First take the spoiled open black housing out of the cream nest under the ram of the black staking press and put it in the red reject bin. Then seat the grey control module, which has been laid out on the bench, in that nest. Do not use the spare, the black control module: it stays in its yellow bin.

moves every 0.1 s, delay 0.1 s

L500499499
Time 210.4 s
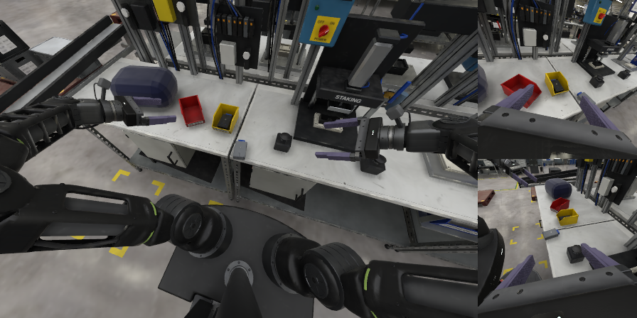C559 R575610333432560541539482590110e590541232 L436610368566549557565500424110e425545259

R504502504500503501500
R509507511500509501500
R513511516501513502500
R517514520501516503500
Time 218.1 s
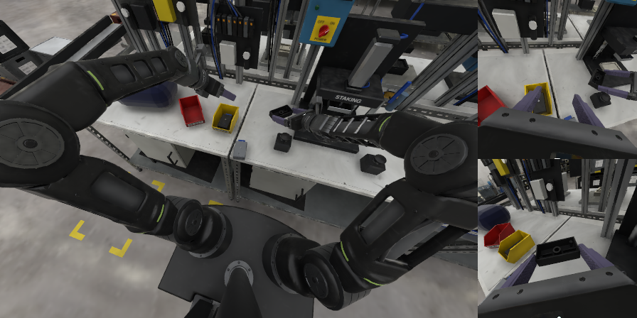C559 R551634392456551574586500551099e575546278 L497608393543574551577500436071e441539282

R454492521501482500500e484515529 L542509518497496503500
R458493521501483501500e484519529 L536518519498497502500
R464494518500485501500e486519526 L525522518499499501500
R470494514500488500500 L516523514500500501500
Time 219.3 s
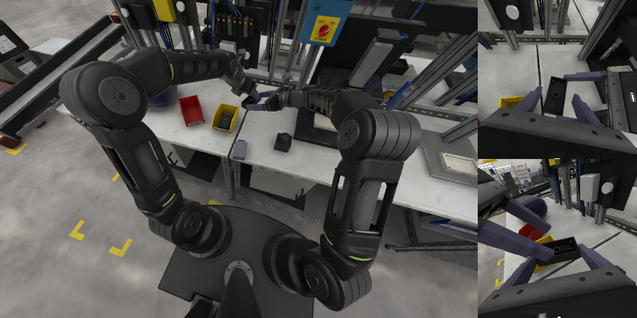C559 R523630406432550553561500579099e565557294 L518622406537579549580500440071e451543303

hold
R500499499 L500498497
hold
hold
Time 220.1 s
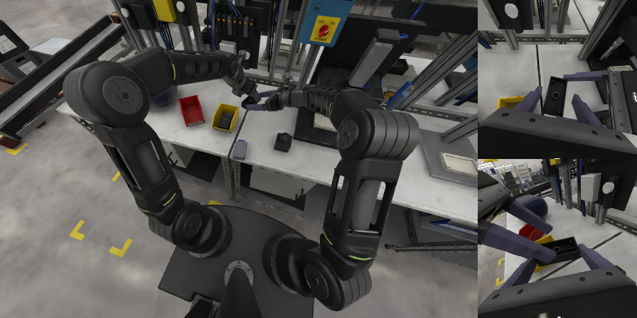C559 R523630406431551552560500580099e566558295 L520626408537579549580500440071e453545306

L508514508e514504511
L507512505500500499500e512504509
L504509505
L502504503
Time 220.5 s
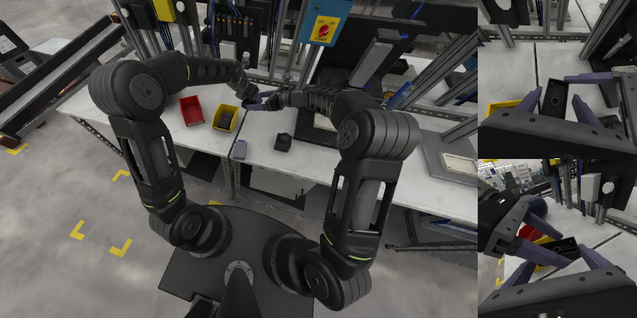C559 R523630406431551552560500580099e565558294 L523632411537579549580499440071e458546309

hold
hold
L500499498500500500494
hold
hold
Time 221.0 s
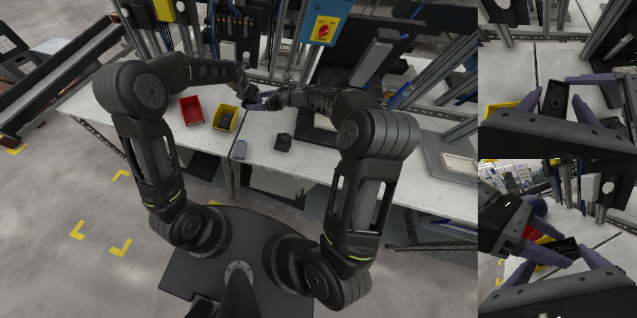C559 R523630406431551552560500580099e565558294 L523632412537579549580499440071e458547310

L500499499501500500494
L501499499501500500494
L501499499500500500494
L500499499500500500494
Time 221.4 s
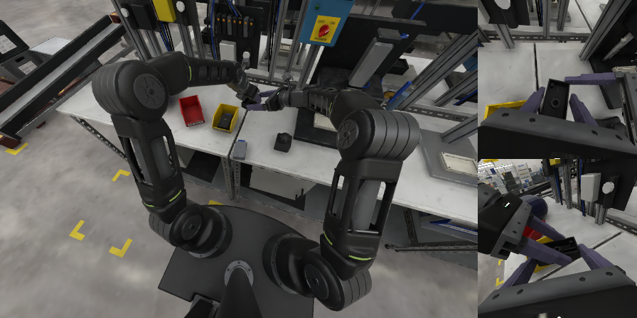C559 R523630406431551552560500580099e565558294 L523632412537579549580500440057e458547310

L500499499500500500494
L500499498500500500494
hold
L501499498500500500494
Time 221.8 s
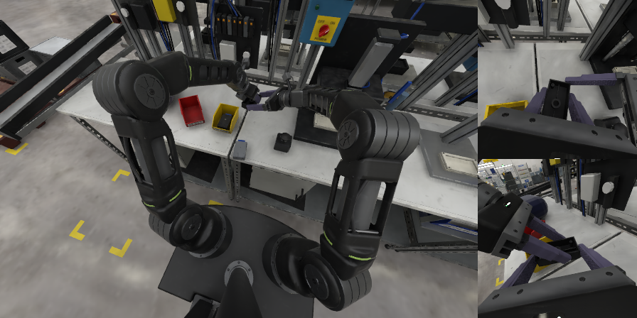C559 R523630406431551552560500580099e566558294 L523632412537579549580499440050e458547310

hold
hold
hold
R500499499500500500511
hold
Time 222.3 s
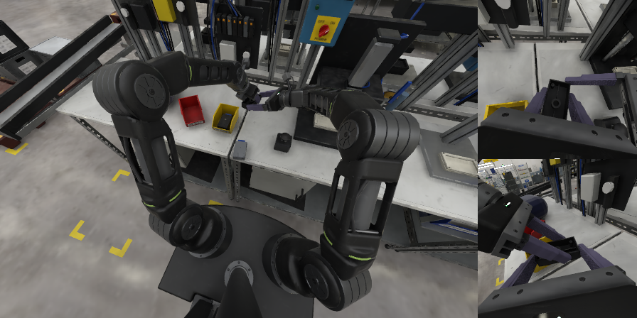C559 R523630406431551552560500580099e566558294 L523632412537579549580499440049e458547310

hold
hold
R500499499
hold
R505496494 L492499503500499500500
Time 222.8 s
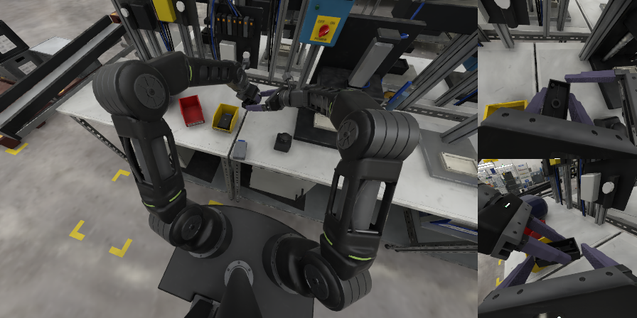C559 R523630406431551552560500580110e565558294 L523632412537579549580499440049e458547310

R515489485 L480500511500498500500e500502503
R517492474500496499500 L467501513500494500500e501499499
R510506461499490497500 L458503509500488500500e503495493
R502518453498486496500 L452505505501484501500e506493489
